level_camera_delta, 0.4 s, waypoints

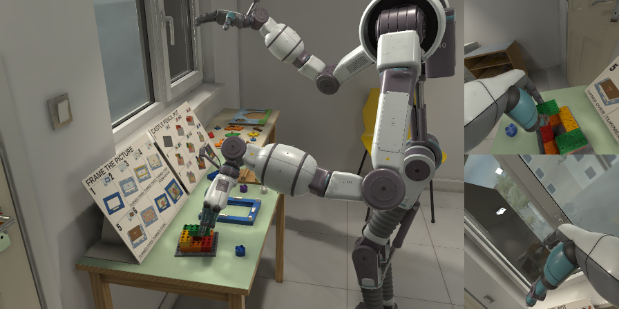R -93 162 1892, -51 21 -83, -86 -19 48, 119, tips 21 -14 152, 30 130 154, 6 130 155. L -108 680 1068, -35 93 -3, 4 4 100, 13, tips 22 -35 153, 23 -80 154, 9 -56 78. Camera 1510, -1 38 92, 100 3 0

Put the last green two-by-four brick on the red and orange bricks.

R500501499500500500500t500500500m500500500 L501512504500500500487t503479494i503521493m500500500
